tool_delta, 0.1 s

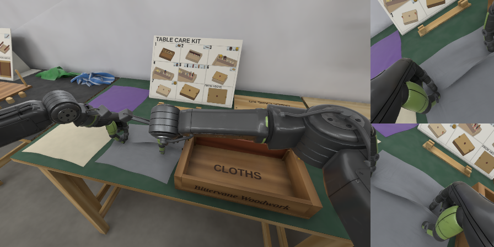R -69 400 376, -17 99 3, 18 1 98, 16, tips 16 25 124, 15 68 125, 6 44 73, -10 40 65, -21 39 59. L -220 401 413, 19 98 -6, -29 -1 -96, 0, tips 16 -37 122, 17 -53 123, 7 -44 63, -10 -43 56, -22 -42 51. Base. Camera 414, 0 63 78, 100 0 0

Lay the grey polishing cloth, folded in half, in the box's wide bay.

R499500502500500500517t499488501i499512502m500500501r500500501l500500501 L500500501t500498500i500501500m500500500r500500500l500500500 B500500500
